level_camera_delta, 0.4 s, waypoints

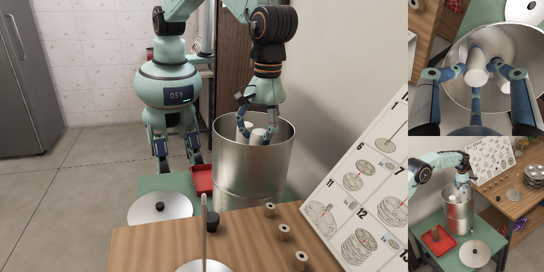R 141 277 545, 1 100 0, -22 0 98, 44, tips 0 -29 145, 26 15 146, -26 15 146. Base. Camera 1179, 0 46 89, 100 0 0

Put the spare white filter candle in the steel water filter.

R500503502500500500486t500526487i467481479m534480479
